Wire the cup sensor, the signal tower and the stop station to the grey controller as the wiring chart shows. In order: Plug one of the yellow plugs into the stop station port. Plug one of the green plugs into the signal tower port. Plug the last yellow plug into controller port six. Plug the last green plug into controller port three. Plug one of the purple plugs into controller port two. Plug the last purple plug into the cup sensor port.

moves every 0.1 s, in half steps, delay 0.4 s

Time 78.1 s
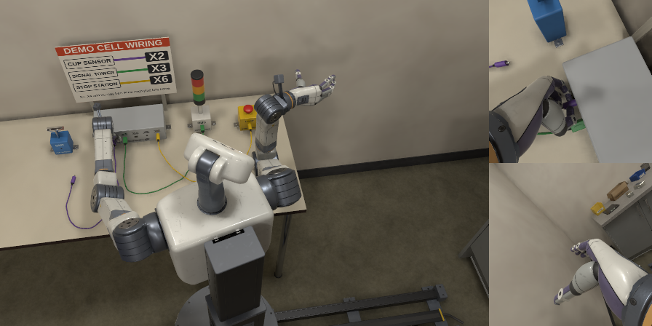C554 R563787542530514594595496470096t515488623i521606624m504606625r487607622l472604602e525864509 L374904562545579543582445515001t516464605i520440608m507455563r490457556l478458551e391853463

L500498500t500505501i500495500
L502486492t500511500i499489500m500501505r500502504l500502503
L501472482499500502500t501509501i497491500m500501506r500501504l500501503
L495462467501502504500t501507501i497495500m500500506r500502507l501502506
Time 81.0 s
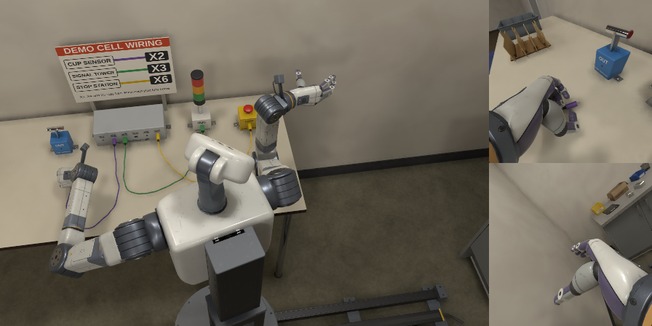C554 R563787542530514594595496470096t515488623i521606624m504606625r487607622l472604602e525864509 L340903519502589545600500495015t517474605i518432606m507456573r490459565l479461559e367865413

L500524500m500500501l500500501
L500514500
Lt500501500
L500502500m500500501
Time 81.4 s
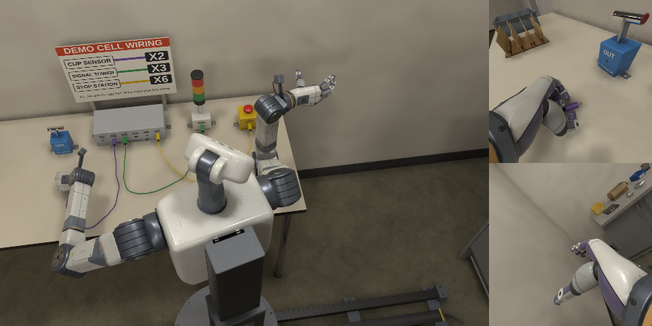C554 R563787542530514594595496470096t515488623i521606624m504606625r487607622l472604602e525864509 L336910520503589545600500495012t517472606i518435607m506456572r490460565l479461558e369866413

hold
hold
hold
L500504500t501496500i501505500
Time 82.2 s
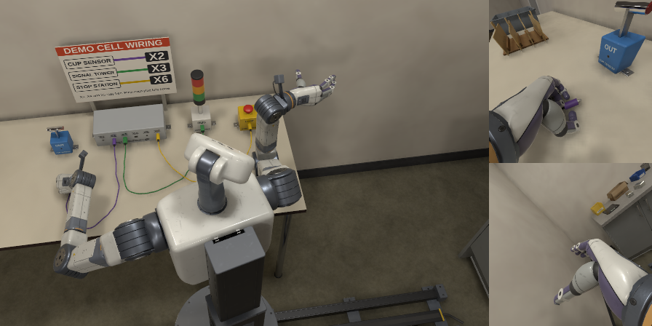C554 R563787542530514594595497470096t515488623i521606624m504606625r487607622l472604602e525864509 L336913519502589545600500495015t517474606i517432607m506456574r490460566l479461560e369866413

Lt499498500i500505500
Lt500497500i501505500
L499502502t500497500i500499500
L497490503i500498500
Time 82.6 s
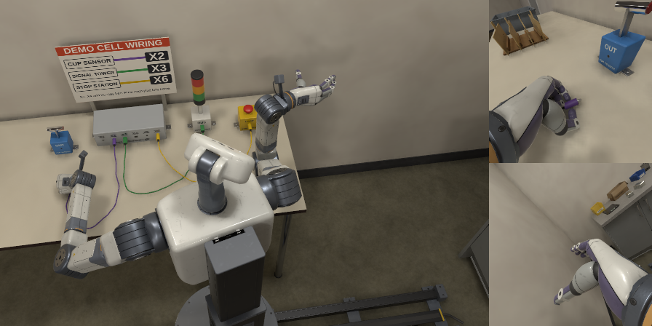C554 R563787542530514594595497470096t515488623i521606624m504606625r487607622l472604602e525864509 L336913519502589545600500495008t518470606i518438608m506456574r490460566l479461560e369866413

L493476508500498500500t500495498i501506497m500500499r500500498l500500499
L480462523500492500500t501489494i502514493m500500497r500500497l501500497e491484531
L467460540498486499500t501491495i502512494
L452470556496478501500t501493497i502508497m500500497r500500497l501499497
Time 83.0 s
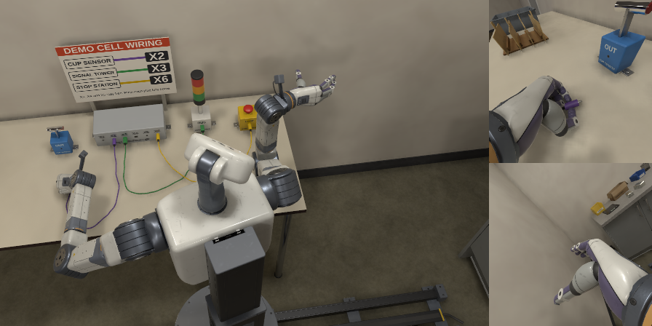C554 R563787542530514594595497470096t515488623i521606624m504606625r487607622l472604602e525864509 L336912520502589545600500495005t518468606i518439608m506456574r490460566l479461560e369866413

L446486563494474500500m500500497r500500497
L453494559494476500500t501492497m500500497l500500498
L464496550496482501500t501490495i501510494m500500497r500500497l500500498
L478498537498490501500t501488494i501512493m500500497l500500498
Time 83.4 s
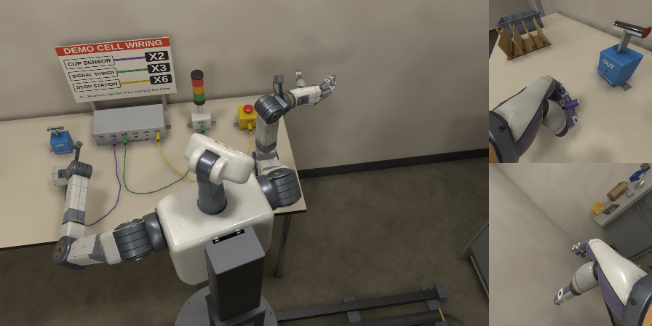C554 R563786542530514594595497470096t515488623i521606624m504606625r487607622l472604602e525864509 L330905527498590544600500504002t518467605i519442607m506456571r490460563l479461556e369863424

L489498530t501487493i502514492m500500497r499500497l500499498
L497500518t501488494i502513493m500500497r499499497l500499498
Lt501493497i502508496m500500497l500499498
Lt501494497m500499498r500499498
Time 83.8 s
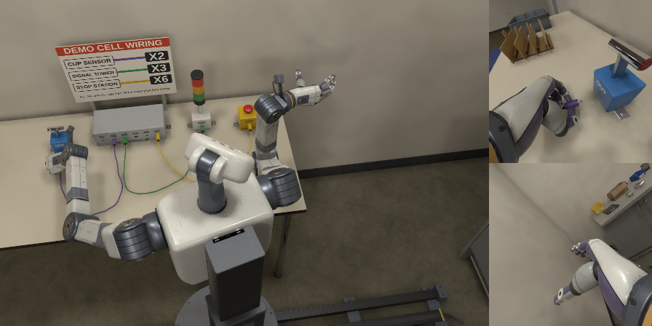C554 R563787542530514594595496470096t515488623i521606624m504606625r487607622l472604602e525864509 L322904538493591540599500517002t518466606i518442607m506456567r491460560l479460554e374858442

Li495507496m500499498r500499499l500499499
hold
hold
Lr500498499
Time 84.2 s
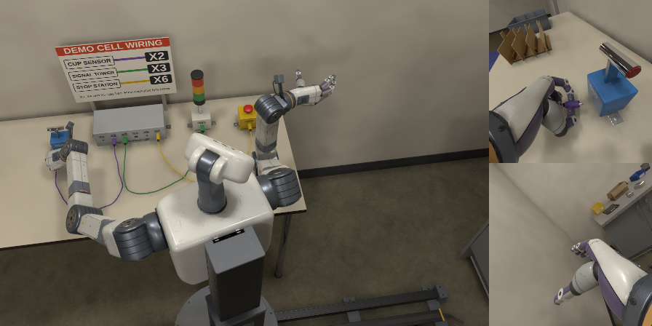C554 R563787542530514594595496470096t515488623i521606624m504606625r487607622l472604602e525864509 L321904540493591540598500518002t517466606i521442608m507456563r490459557l478459551e375857445

hold
L497502510
L494502521498500499500
L496502526
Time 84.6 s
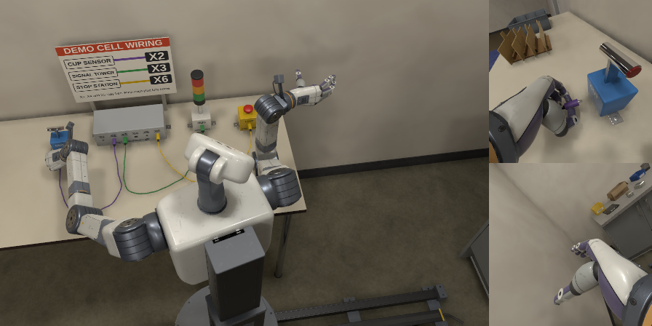C554 R563787542530514594595496470096t515488623i521606624m504606625r487607622l472604602e525864509 L321904540493591540598500518002t518466606i519442608m506455562r490458556l478458551e375857445

L497500524
L498500520
L497498516
L497500510
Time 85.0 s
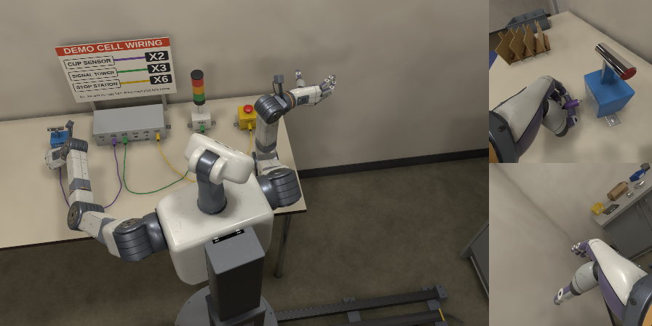C554 R563787542530514594595496470096t515488623i521606624m504606625r487607622l472604602e525864509 L321905543493592540598500517002t518466606i519442608m506455562r490457556l478458551e376855450

hold
hold
hold
hold
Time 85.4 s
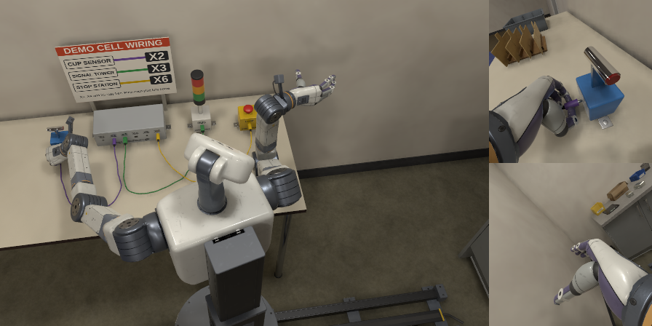C554 R563787542530514594595496470096t515488623i521606624m504606625r487607622l472604602e525864509 L320905546493592539598500518002t518466606i519442608m506455562r490457556l478458551e378852454

L503498509
L506498516
L504498520t502492496
L504500522500500500500t502491495i502511494
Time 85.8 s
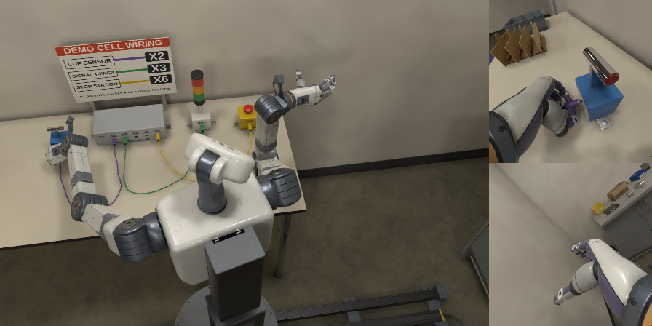C554 R563787542530514594595496470096t515488623i521606624m504606625r487607622l472604602e525864509 L320905546493592540598500517002t518466606i519442608m506455562r490457556l478458551e378852454

L503498526t503489495i503512493
L504498528t503488494i503514492
Lt504486493i501516490
L507496517t505485493i499517489
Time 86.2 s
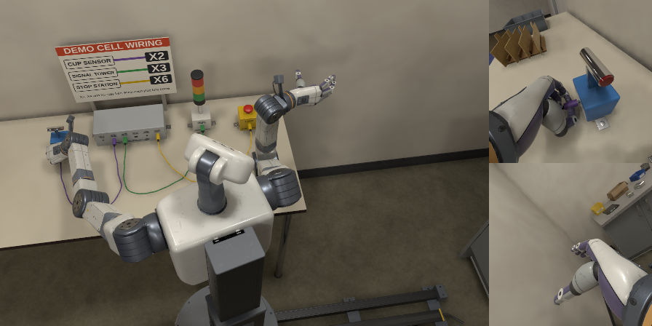C554 R563786542530514594595497470096t515488623i521606624m504606625r487607622l472604602e525864509 L320905548493592539598500518002t517466605i518442608m506455562r490457556l478458551e380850458

hold
hold
L501500502
L500500494
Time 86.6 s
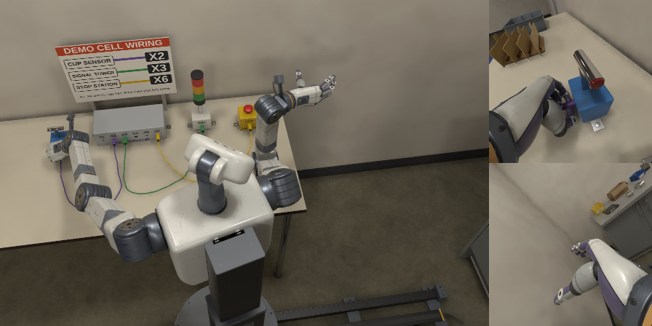C554 R563786542530514594595497470096t515488623i521606624m504606625r487607622l472604602e525864509 L320905550492592539598500519001t515465604i518442607m506455562r490457556l478458551e382847461

L500500494
Lt505486494i503515491
L501500496t505486493i503516490
Lt505485492i504517489
hold
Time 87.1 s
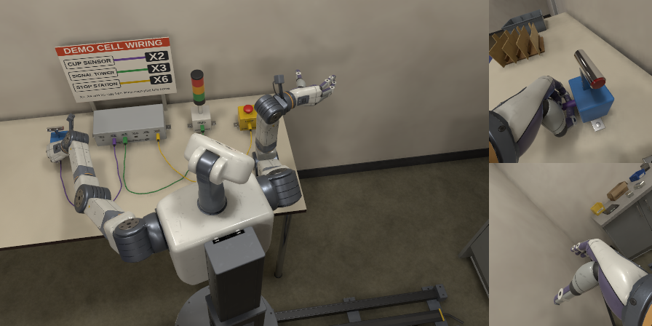C554 R563787542530514594595496470096t515488623i521606624m504606625r487607622l472604602e525864509 L320905550493591540598500518001t516465605i518442607m506455562r490457556l478458551e380849459

Lt502492496i501509495
L498500499t499500500i501500500
Lt500502500i501498500
Lt500505502i500496500
